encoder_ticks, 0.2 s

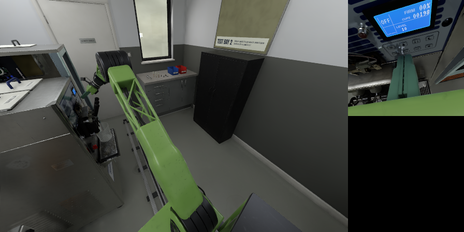R joints 2 48 67 -119 -69 -107, 1076 163 345, 15 82 -56, 98 -19 0, 0. Torso joints 725. Base. Camera 6 138 762, 61 -52 -59, -65 -76 0
2071,2593,2813,696,1258,830,0,725,0,0,2048

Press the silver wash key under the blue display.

2067,2596,2814,701,1262,829,0,725,0,0,2048
